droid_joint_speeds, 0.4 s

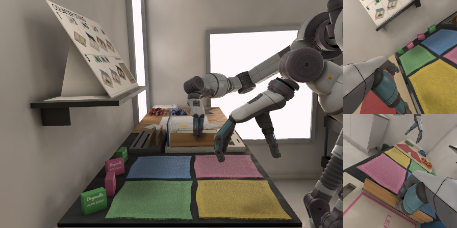R joints 67 37 -61 94 84 -67 -46, 665 -50 96, 3 -2 -100, 0 100 -2, 3, tips 21 46 152, 29 69 154, 6 70 154. L joints 11 46 24 116 50 -83 3, 553 549 196, -1 1 -100, -100 0 1, 119, tips 21 14 152, 30 -130 154, 6 -130 154. Torso joints 528. Base. Camera 703 1246 434, 7 -98 -18, -100 -6 -4

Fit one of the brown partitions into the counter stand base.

[-0.01, 0.01, 0.00, 0.02, -0.01, 0.01, 0.01, 1.00, 0.000, 0.000, 0.000, 0.000, 0.000, 0.000, 0.000, 0.000, 0.000, 0.00, 0.00, 0.00, 0.00, 0.00, 0.00, 0.00, 0.00, 0.000, 0.000, 0.000, 0.000, 0.000, 0.000, 0.000, 0.000, 0.000, 0.000, 0.000, 0.000, 0.000]
